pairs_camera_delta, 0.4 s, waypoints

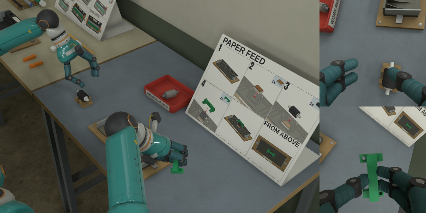R 43 137 1101, 55 38 74, 83 -12 -55, 7, tips 0 -12 144, 12 12 145, -12 12 146. L -251 -99 1470, 48 76 43, -66 64 -40, 44, tips 0 31 145, 12 -30 147, -12 -30 147. Base. Camera 957, 1 -77 -63

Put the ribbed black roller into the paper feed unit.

R: position x=+0 y=+0 z=+0 rotation rx=-0.1 ry=+0.0 rz=+0.0 grip=-7 thumb thumb_x=+0 thumb_y=+25 thumb_z=-14 index index_x=+0 index_y=-25 index_z=-13 middle middle_x=+0 middle_y=-24 middle_z=-12 | L: position x=-31 y=+5 z=+3 rotation rx=+1.6 ry=+4.8 rz=+6.3 grip=+1 thumb thumb_x=+0 thumb_y=+0 thumb_z=+0 index index_x=+0 index_y=+0 index_z=+0 middle middle_x=+0 middle_y=+0 middle_z=+0
